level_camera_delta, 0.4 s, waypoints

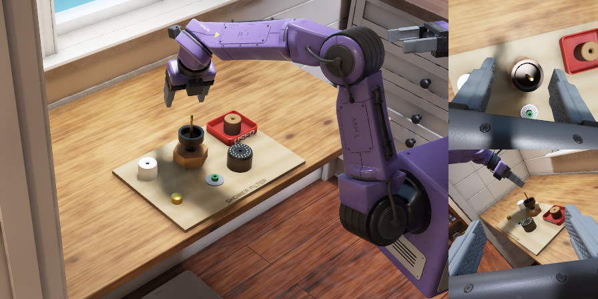R 446 806 1514, -98 10 -14, -11 26 96, 94. L -41 910 1399, -14 90 42, 94 -1 33, 65. Base. Camera 1095, 3 60 80, 100 -5 0

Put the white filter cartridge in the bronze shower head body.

R499500500500500500500 L434553437499491500500 B500500500
